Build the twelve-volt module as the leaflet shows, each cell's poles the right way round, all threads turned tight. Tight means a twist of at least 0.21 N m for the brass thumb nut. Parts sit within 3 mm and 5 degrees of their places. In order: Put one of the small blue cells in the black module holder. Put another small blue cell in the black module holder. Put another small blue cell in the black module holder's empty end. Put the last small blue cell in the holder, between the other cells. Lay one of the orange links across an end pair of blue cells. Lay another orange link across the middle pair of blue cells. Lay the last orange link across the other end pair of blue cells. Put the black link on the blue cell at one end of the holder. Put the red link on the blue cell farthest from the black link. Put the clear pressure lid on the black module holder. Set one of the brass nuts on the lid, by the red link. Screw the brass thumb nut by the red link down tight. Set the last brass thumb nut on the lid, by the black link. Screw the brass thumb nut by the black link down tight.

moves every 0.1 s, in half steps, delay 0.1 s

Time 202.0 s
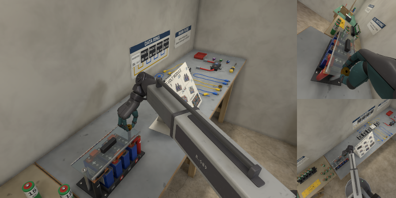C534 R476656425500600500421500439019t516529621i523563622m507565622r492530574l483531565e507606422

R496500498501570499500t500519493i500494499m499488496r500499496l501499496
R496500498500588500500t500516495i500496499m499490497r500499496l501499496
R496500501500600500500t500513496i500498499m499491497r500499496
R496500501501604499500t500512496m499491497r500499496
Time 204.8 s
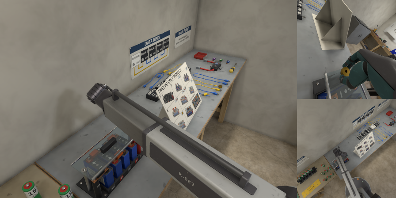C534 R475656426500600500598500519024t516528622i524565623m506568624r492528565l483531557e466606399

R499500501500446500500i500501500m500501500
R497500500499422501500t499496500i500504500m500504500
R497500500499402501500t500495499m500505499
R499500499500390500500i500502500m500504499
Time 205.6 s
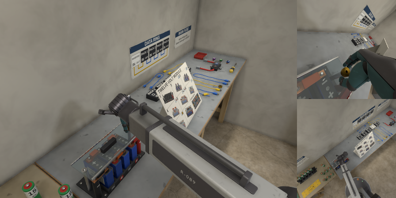C534 R475656425501600499495501600034t515522622i524570623m506573623r492529569l482531561e495606380

R501500499500386503500l500501505
R501500501500388503500i500501500r500501503
R501500501500388503500r500501503l500501502
R501500501500388503500r500501503l500501502
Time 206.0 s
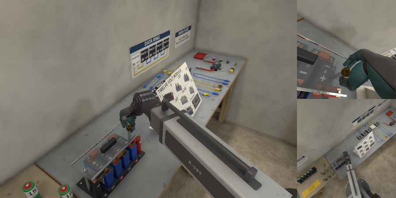C534 R475656425501600500421501561034t515523622i524571623m506572623r492530575l482532566e511606390

R501500501497386503500r500501503l500501505
R501500501497386503500
R501498501499386501500
R501498501497396500500
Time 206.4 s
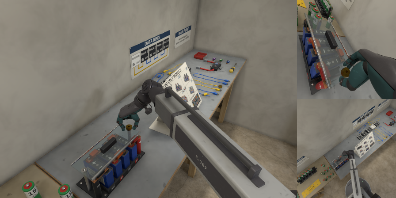C534 R475656425500600502402501479034t515523622i524572623m506572623r492531578l482533570e512606411

R501500504497412500500
R500500503496440501500
R500500500496472498500
R500500500
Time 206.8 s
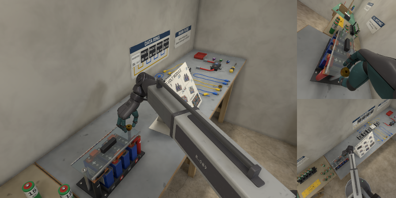C534 R476656425500600500422500438034t515523622i524572623m506572623r492531578l482533571e506606423

hold
hold
Rt500503500i500498500m500497500
Rt500504500i500497500m500495500
Rt500504500i500497500m500495500
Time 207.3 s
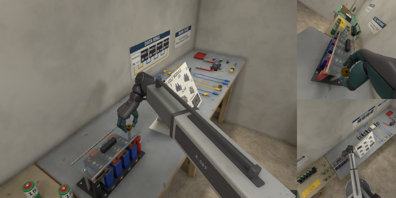C534 R476656425500600500422500438030t515525622i524570623m506570623r492531578l482533571e506606423

Rt500504500i500497500m500495500
Rt500499500i500497500
Ri500497500m500500499
R499500501t500502499i500501500m500499499
Rt501518495i499494499m500491497r500500498l501499498
Rt504533486i498486496m499483493r500499496l501499496
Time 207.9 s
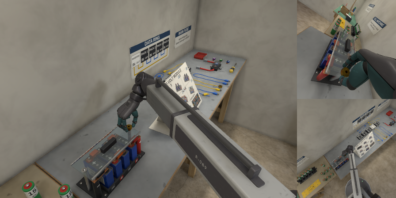C534 R476656425500600500422500438026t515526622i524567623m506567623r492531578l482533571e506606423

Rt505540479i497480494m499478490l502499496
R497500500500516500500t505537481i498484495r500499496l502499496
R497500500500544500500t504535483i498486495r500499496l502500496
R496500498501570501500t503532485i498487496m498481491r500499496l501499496
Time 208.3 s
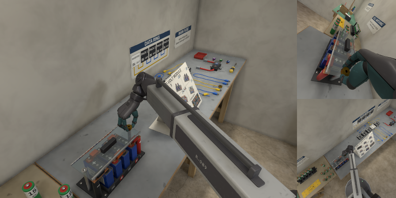C534 R476656425500600500416500445020t517529621i523563622m507566622r492530574l483531566e508606420

R496500498501590501500t501528488i498490497m498484494r500499496l501499496
R496500501500600500500t501524490i499493498m499486495r500499496l501499496
R496500501501604499500t500521493i500494499m500488496r500499496
R496500501503604500500t499518494i500495499m500489496r500499496l500500498
